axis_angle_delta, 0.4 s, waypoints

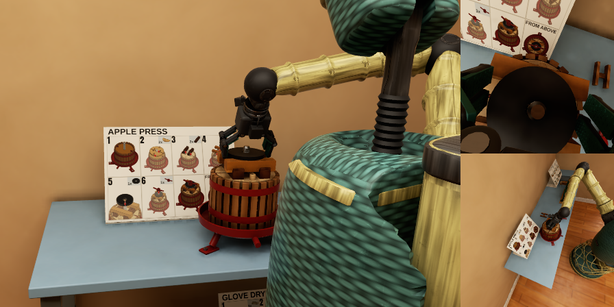R 649 -176 256, 47 -17 -87, -33 -95 1, 112. Camera -387 574 591, 80 -54 -26, -55 -83 5

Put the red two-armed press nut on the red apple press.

position: -0.2 -0.4 3.6
